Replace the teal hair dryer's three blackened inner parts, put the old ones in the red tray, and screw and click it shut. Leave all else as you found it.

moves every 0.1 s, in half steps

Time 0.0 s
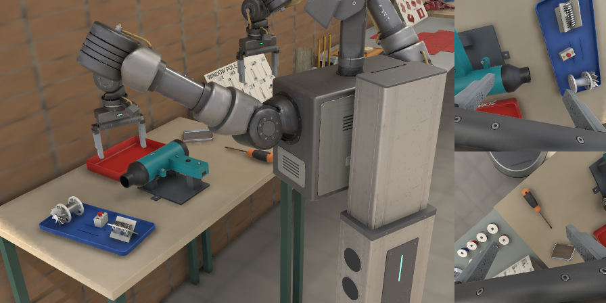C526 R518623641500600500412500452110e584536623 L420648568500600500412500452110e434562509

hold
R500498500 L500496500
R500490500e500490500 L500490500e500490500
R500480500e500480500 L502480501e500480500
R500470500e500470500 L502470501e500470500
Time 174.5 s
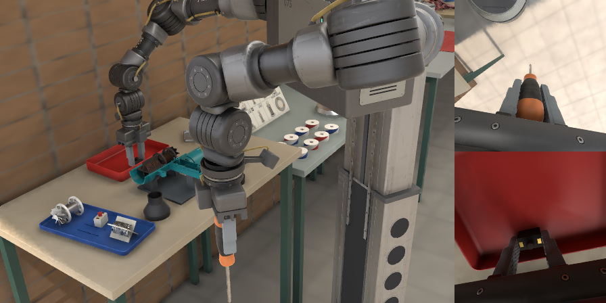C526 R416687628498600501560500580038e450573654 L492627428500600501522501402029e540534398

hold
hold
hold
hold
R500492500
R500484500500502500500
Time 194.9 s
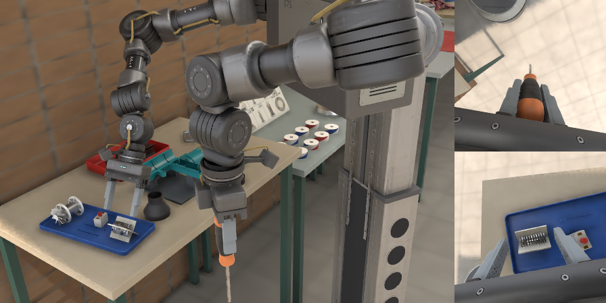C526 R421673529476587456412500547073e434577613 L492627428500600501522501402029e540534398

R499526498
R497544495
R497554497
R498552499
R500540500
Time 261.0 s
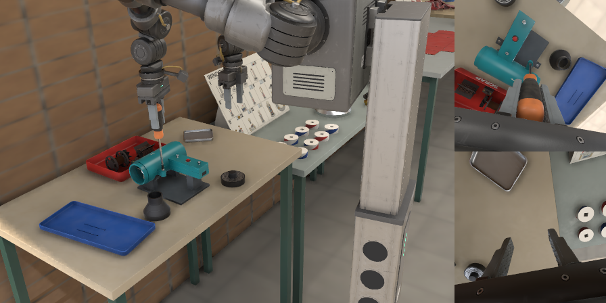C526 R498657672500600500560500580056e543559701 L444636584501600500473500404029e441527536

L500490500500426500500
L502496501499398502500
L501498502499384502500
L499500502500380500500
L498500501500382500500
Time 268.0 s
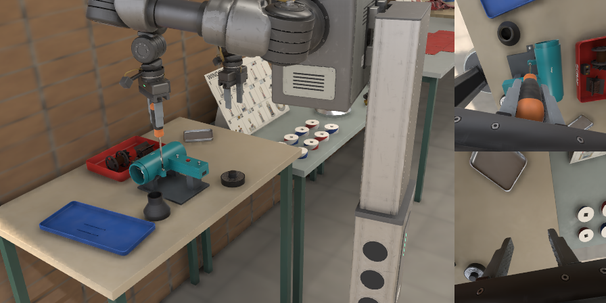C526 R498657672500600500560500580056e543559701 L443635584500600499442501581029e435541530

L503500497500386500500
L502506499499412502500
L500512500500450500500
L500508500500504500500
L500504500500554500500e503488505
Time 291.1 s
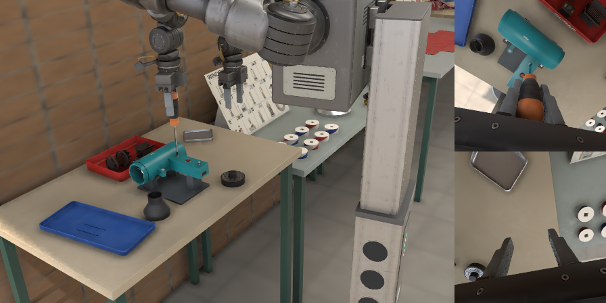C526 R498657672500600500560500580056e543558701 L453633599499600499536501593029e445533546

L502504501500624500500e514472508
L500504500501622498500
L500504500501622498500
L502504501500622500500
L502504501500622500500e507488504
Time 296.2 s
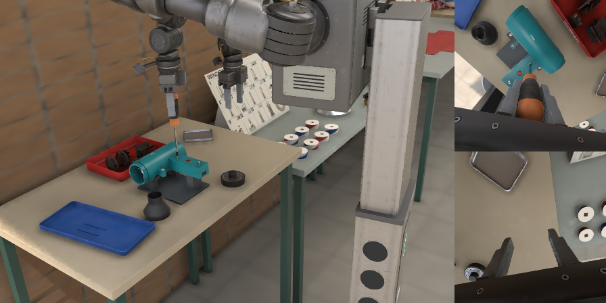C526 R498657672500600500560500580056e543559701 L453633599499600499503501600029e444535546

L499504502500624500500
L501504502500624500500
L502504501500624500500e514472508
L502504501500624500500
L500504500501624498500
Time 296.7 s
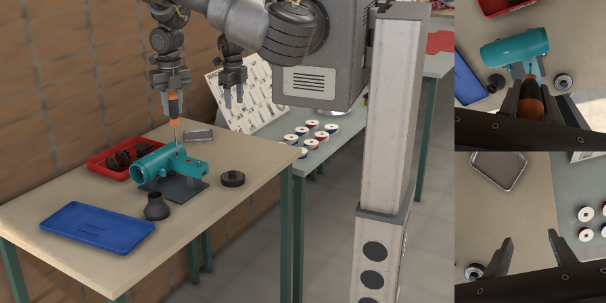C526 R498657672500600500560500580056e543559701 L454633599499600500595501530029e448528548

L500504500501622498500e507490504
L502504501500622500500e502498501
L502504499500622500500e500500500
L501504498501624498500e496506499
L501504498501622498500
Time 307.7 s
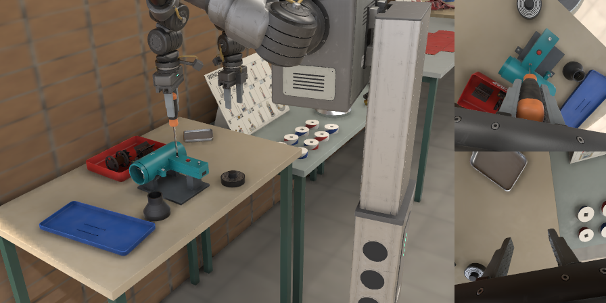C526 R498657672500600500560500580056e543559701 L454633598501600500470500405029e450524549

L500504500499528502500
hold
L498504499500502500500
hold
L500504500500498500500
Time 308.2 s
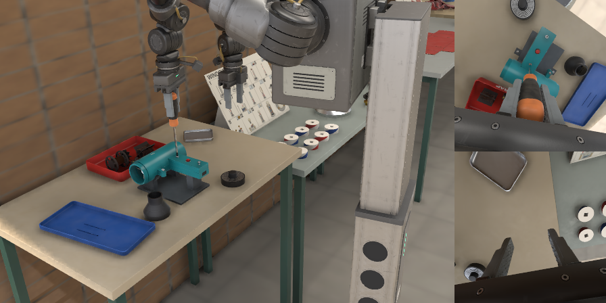C526 R498657672500600500560500580056e543559701 L454633598501600500465500406029e451523550

L500496500500484500500
L500490500500462500500
L500490500500428500500
L502496501499398502500
L500500500499384502500
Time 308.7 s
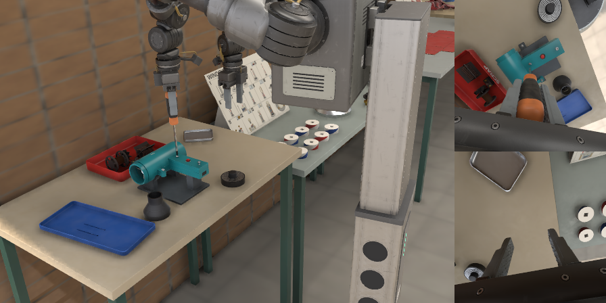C526 R498657672500600500560500580056e543559701 L454632599501600500526500403029e448526548

L499500502502382501500
L499500502502378501500
L500500500500380500500
L498500499499382502500e491522495
L500500500499382502500
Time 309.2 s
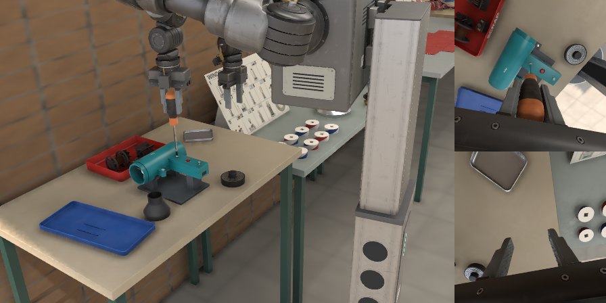C526 R498657672500600500560500580056e543559701 L453632599499600501598501481029e444533545

L500498500500380500500
L500500500500382500500
L498500499500380500500
L498500499499380502500e498508499
L499500498499380502500e501500502
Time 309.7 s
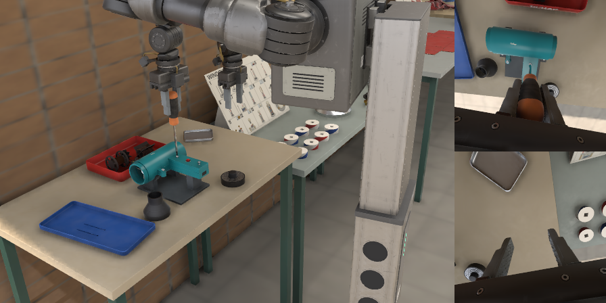C526 R498657672500600500560500580056e543559701 L453632599499600500560501580029e442539544

L501500498499380502500e503494503
L502500499500380500500e500500500
L501498498502382501500e500500500
L499500498500382500500e500500500
L501500498500380500500e503494503
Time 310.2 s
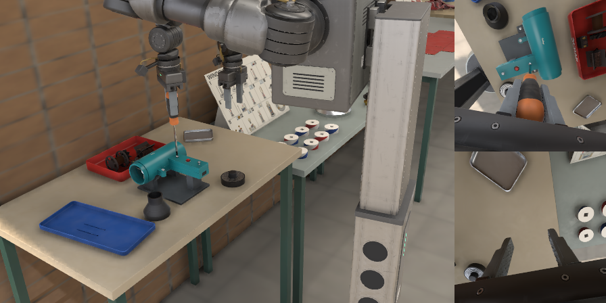C526 R498657672500600500560500580056e543559701 L453632598500600499454501589029e442539544

L502500499500380500500e500500500
L502500499499386502500e500500500
L501506498500412500500e501500502
L501510498500448500500
L500508500500504500500
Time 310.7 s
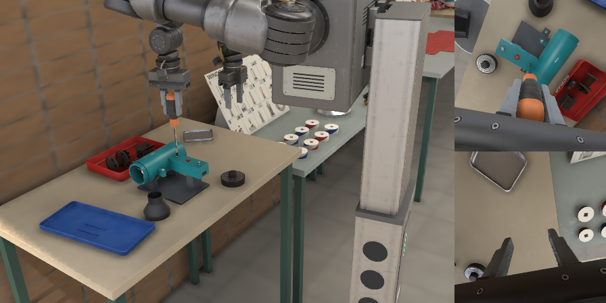C526 R498657672500600500560500580056e543559701 L453633598500600499406501534029e442539544

L500504500500554500500
L498504499500586500500
L499504502500602500500
L499504502500608500500
L499504502500610500500
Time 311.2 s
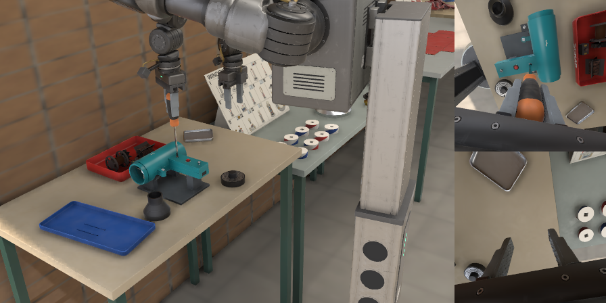C526 R498657672500600500560500580056e543559701 L453633598499600499462501593029e444535546

L499504502500610500500
L499504502500610500500
L499504502500610500500e514476510
L499504502500610500500
L502504501500608500500
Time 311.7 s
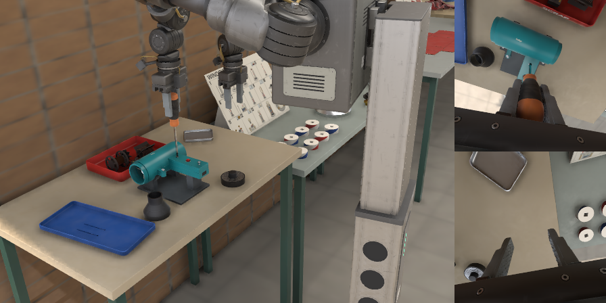C526 R498657672500600500560500580056e543559701 L453633599499600500557501582029e447529548

L502504501500610500500
L502504501500610500500e505492504
L500504500500612500500
L500504500501610498500e498502499
L500504500500612500500
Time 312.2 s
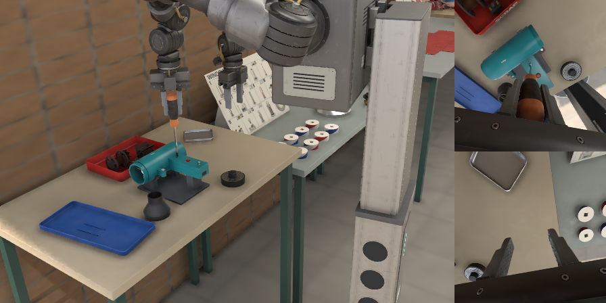C526 R498657672500600500560500580056e543559701 L454633599500600501600500499029e448526549

L502504501500614500500e498504499
L502504499500606500500
L500504500500570500500
L500504500500532500500
hold
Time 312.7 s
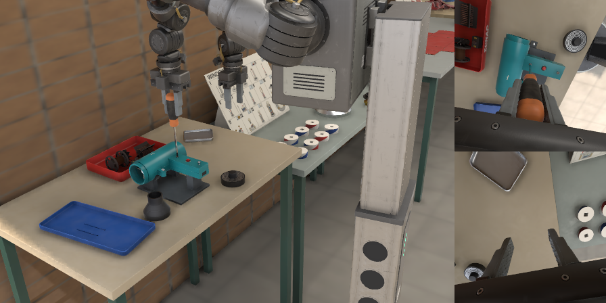C526 R498657672500600500560500580056e543559701 L454633599500600501583500445029e449526549

hold
L500500500
L500494500
L500482500500504500500
L501468498500500500500
L503456497500486500500
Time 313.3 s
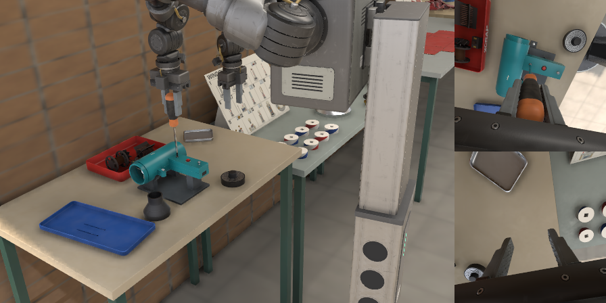C526 R497657673500600499560500580056e543559701 L453632599501600501583500444029e449525548

L510452495499466502500
L515476490500442500500
L511488491500422500500
L510498488499408498500
L512502489499402498500e488516490
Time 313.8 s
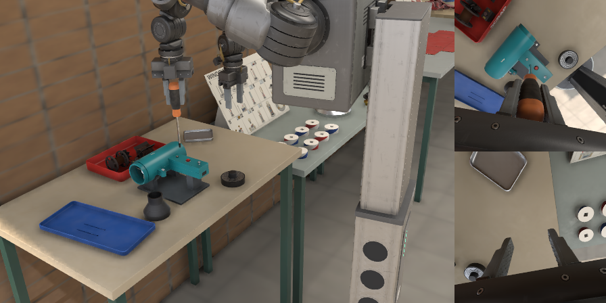C526 R498657672500600500560500580056e543559701 L456625597500600501600500499029e447523544

L516502488498400499500e490516493
L519500487499398502500e490518493
L519500487499398502500e488518490
L517502486498398499500e486522490
L514502487498398499500e490518493
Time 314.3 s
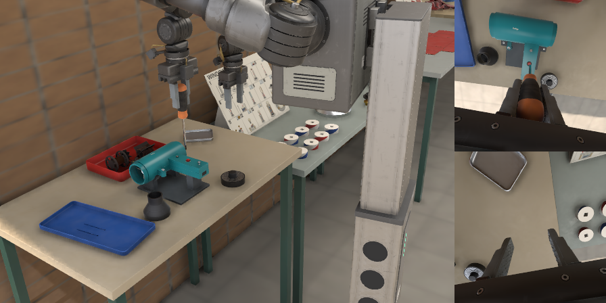C526 R498657672500600500560500580056e543559701 L461625594500600500559500581029e444528541

L514504487500398500500e490520493
L516502488500398500500e492516493
L517500486498398499500
L517500486498398499500
L516502488499400502500e499500498
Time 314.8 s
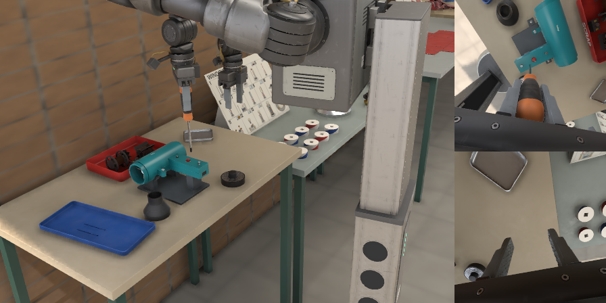C526 R498657672500600500560500580056e543559701 L465626590501600499469501595029e441533539

L516502488499398502500e504490501
L516502488498398499500e499500498
L516500488498398499500e495512496
L514500487500400500500e499500498
L512502487499410502500e504488501
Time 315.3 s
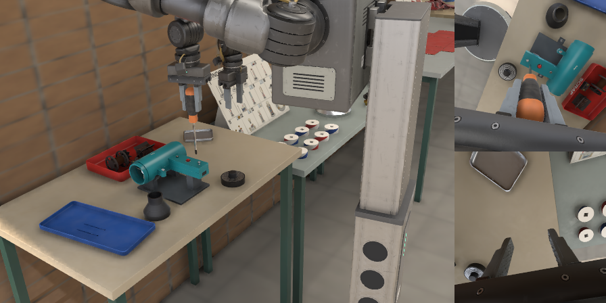C526 R498657672500600500560500580056e543559701 L469627587501600499405501530029e441533539

L511502491499426502500e502492501
L510500495500446500500
L505500497500466500500
L503502497500484500500
L501504498
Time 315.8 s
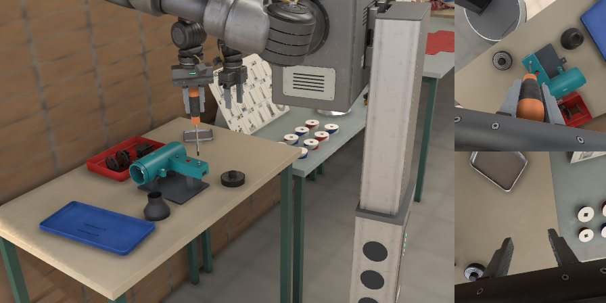C526 R498657672500600500560500580056e543559701 L471627586500600499401500487029e441532539

hold
L500502500
hold
hold
L502512501500456500500
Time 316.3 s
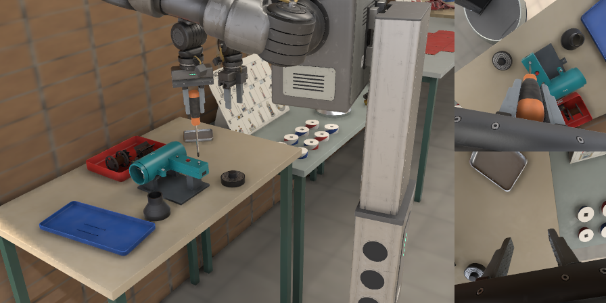C526 R498657672500600500560500580056e543559701 L471628585500600499401500487029e441533539

L502524501500420500500
L500526500500442500500
L500520500500484500500
L500510500500528500500e503498505
L500506500502564501500e507486506
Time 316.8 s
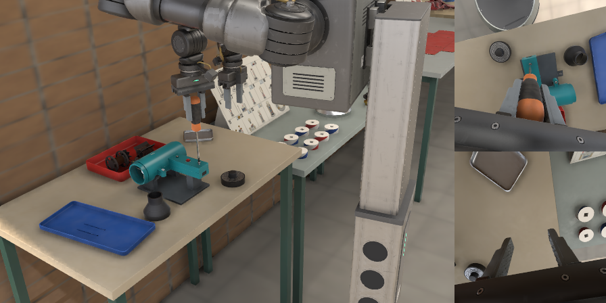C526 R498657672500600500560500580056e543559701 L471632586501600499409500458029e440538540

L500506500502592501500
L498506501500608500500
L498506501501614498500
L498506501501616498500
L498506501502616501500e508484507
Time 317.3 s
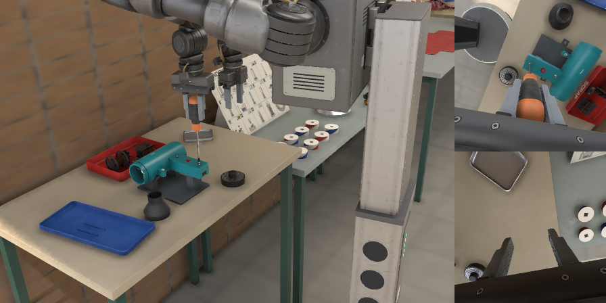C526 R498657672500600500560500580056e543559701 L471632586500600498413501549029e442534541

L499506502502616501500
L499506502502616501500
L499506504500616500500e508486509
L499506504501616498500
L499506502501616498500
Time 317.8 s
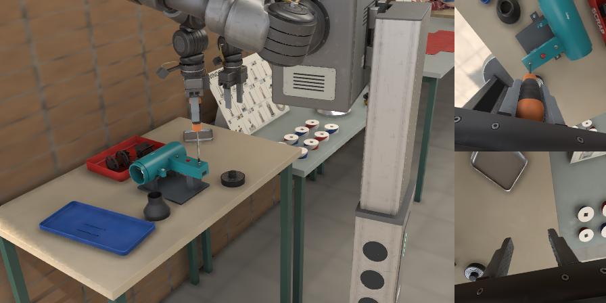C526 R498657672500600500560500580056e543559701 L470632586499600499500501600029e444529543

L499506502502616499500e509482505
L501506502502614499500
L501506502502616501500
L501506502502616501500
L501506502501616498500
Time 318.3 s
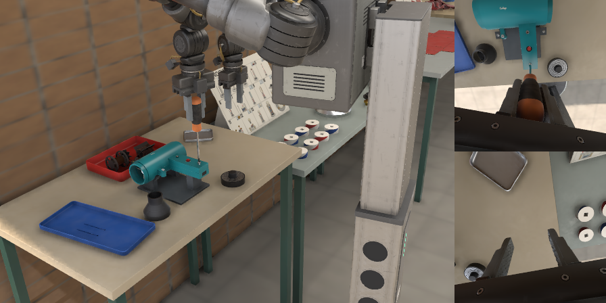C526 R498657672500600500560500580056e543559701 L471632586499600500587501549029e446525544

L501506502501618498500e507486504
L502506501502616499500
L502506499502616499500
L502506501502614499500e509486505
L500504500501616498500
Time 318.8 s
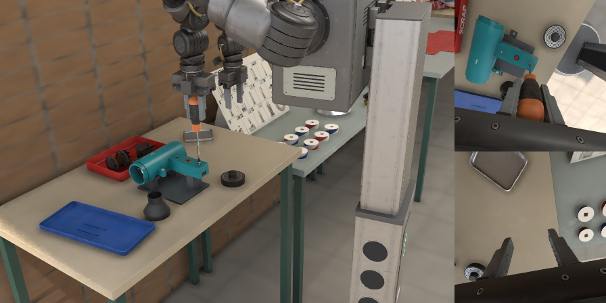C526 R498657672500600500560500580056e543559701 L471633586500600500585500448029e449521546

L500504500501616498500
L500504500501614498500
L500504500501616498500e503500503
L501504498500616500500
L501504498502616501500
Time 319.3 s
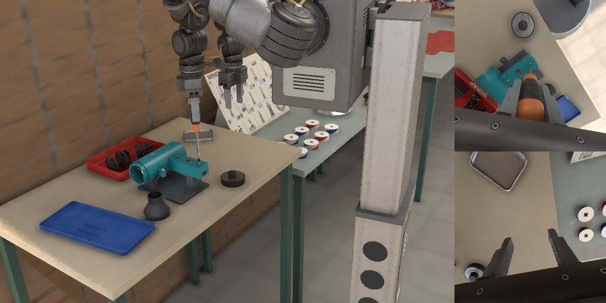C526 R498657672500600500560500580056e543559701 L471633586501600499496499400029e451518547

L500504500501608498500
L500504500500570500500
hold
hold
hold
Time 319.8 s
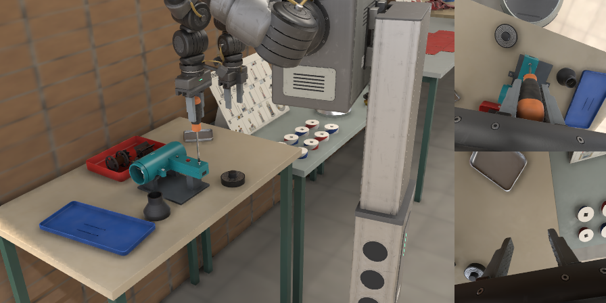C526 R498657672500600500560500580056e543559701 L471633586500600499448499415029e453517548

L498496499501484498500
L499490502501462498500
L499490502500428500500
L500496500499398502500
L502498501501384502500
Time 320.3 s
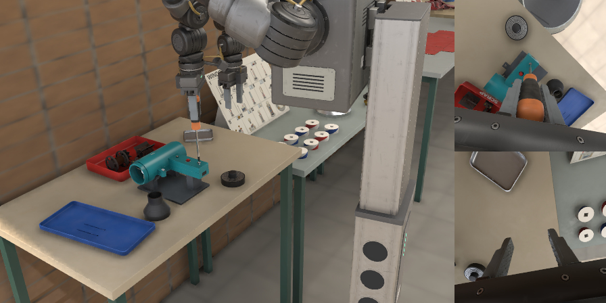C526 R498657672500600500560500580056e543559701 L471631586501600499496500400029e450518546

L501500502502380501500
L499500502500380500500e489514495
L499500502500382500500
L500500500500380500500
L500500500500380500500e490514493
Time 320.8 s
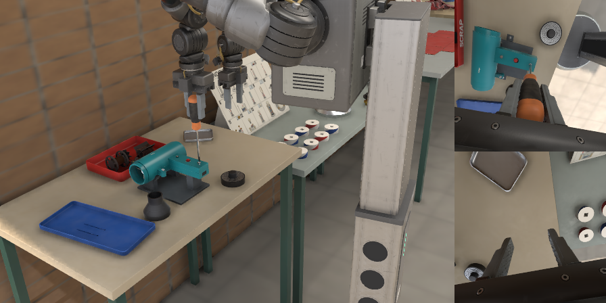C526 R498657672500600500560500580056e543559701 L471631586501600501588500452029e447523544

L498500499499382502500
L498500499499380502500
L498500499500380500500e493514496
L500500500502380501500
L499500498499378502500
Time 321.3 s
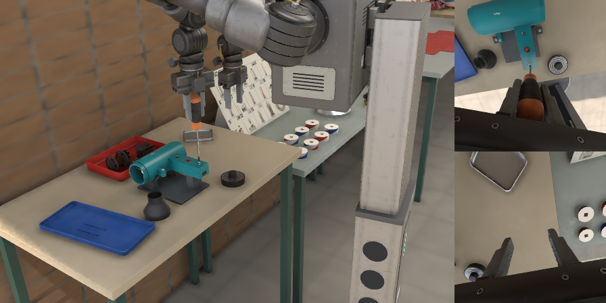C526 R498657672500600500560500580056e543559701 L471631586499600501582500558029e445527543

L499500498500380500500
L501500498500380500500e493516496
L501500498500380500500
L501500498500380500500
L501500498499380502500e494514498
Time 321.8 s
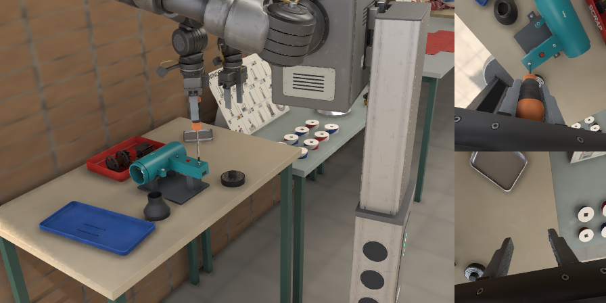C526 R498657672500600500560500580056e543559701 L470631586499600500495500600029e442532541

L501500498499382502500
L502500499500386500500
L501506498500412500500e496516499
L499510498500450500500
L500508500500504500500
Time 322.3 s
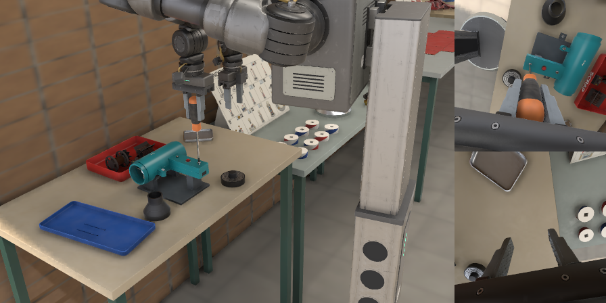C526 R498657672500600500560500580056e543559701 L471633585500600499415501552029e441536541

L499504502500554500500
L499504502500592500500
L499504502501614498500e505486504
L499504502501620498500
L499504502502622499500e507482504
